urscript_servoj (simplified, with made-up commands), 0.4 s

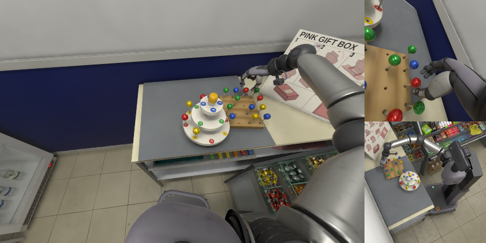R joints 107 44 71 58 -49 -63 -49, 624 -215 108, 1 0 -100, 58 81 0, 34, tips 12 16 105, 20 63 105, 5 62 106, -8 34 55. Torso joints 710. Base. Head 9 56. Camera 121 10 511, 55 9 -83, 16 -99 0
servoj([1.8655, 0.7656, 1.2309, 1.0135, -0.8585, -1.0999, -0.8525])
rq_move(148)
set_thumb([0.012, 0.016, 0.105])
set_index([0.020, 0.063, 0.105])
set_middle([0.005, 0.062, 0.106])
set_ring([-0.008, 0.034, 0.055])
set_torso([0.710])
set_base([0.000, 0.000, 0.0000])
set_head([0.1600, 0.9830])

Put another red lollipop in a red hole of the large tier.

servoj([1.8274, 0.8070, 1.2493, 1.0837, -0.8955, -1.0255, -0.8531])
rq_move(182)
set_thumb([0.012, 0.022, 0.105])
set_index([0.020, 0.058, 0.105])
set_middle([0.005, 0.057, 0.105])
set_ring([-0.008, 0.034, 0.056])
set_base([0.000, 0.000, -0.0003])
